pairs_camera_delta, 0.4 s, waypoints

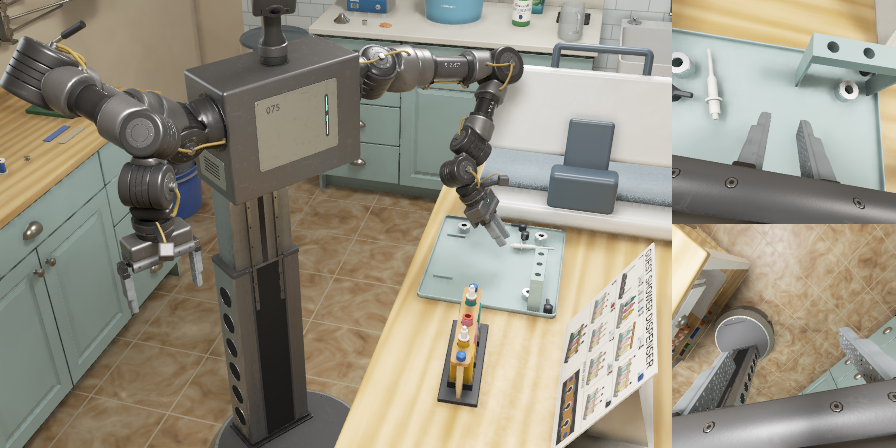R -292 115 1375, 3 85 53, -80 34 -50, 110. L 427 35 2050, 58 79 20, -40 49 -78, 28. Base. Camera 1230, -3 -85 -53

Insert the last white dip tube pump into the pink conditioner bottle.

R: position x=+0 y=+1 z=+0 rotation rx=+0.1 ry=+0.0 rz=+0.0 | L: position x=+32 y=-20 z=+78 rotation rx=+3.1 ry=-23.9 rz=-0.3 | base forward=+0 left=+0 turn_left=+0.0
